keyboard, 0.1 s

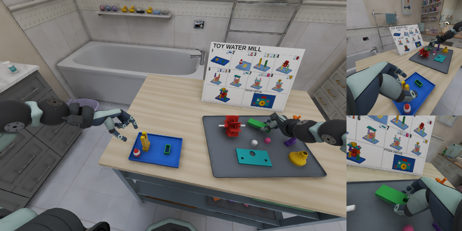R 403 508 393, -38 87 32, 67 2 74, 17, tips 13 17 105, 13 57 105, 6 36 62, -9 34 55. L -142 380 269, 62 71 -34, -48 -1 -88, 26, tips 13 -12 105, 13 -66 105, 5 -36 62, -9 -34 55. Base. Head 12 48. Camera 549, 0 75 67, 100 0 0

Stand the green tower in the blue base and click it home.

R> a10 r15 s2 k2 e2 j1 x15 index 0 2 0 L> x1
